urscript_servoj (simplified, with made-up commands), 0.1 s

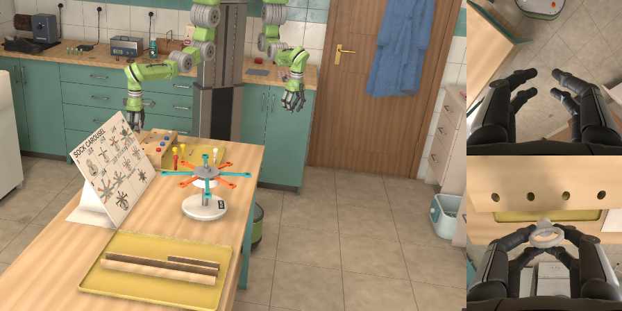R joints 61 5 63 30 41 -121 16, 318 -630 977, 0 0 -100, 81 -58 0, 22, tips 18 -18 146, 18 20 146, -18 7 142, -18 -6 142. L joints -15 -17 92 32 51 -136 -18, 491 86 1052, -1 0 -100, -10 100 0, 22, tips 18 19 147, 18 -19 147, -18 -19 146, -18 19 146. Torso joints 835. Base. Camera 2251 -1226 1809, -79 45 -43, 47 88 7
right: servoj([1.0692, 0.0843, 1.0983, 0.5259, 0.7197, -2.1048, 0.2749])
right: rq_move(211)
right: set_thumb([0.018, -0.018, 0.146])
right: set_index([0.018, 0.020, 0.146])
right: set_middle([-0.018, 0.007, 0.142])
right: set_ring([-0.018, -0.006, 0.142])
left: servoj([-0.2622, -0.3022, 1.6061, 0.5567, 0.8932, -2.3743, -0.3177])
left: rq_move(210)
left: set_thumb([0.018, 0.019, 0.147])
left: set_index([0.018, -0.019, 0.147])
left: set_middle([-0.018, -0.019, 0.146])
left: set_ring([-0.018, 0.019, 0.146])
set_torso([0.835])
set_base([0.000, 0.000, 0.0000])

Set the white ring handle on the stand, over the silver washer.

right: servoj([1.0691, 0.0759, 1.1805, 0.5026, 0.7693, -2.1874, 0.3245])
right: rq_move(241)
right: set_thumb([0.018, -0.008, 0.143])
right: set_index([0.018, 0.004, 0.141])
right: set_middle([-0.018, 0.004, 0.141])
right: set_ring([-0.018, -0.003, 0.141])
set_base([0.000, 0.000, -0.0001])
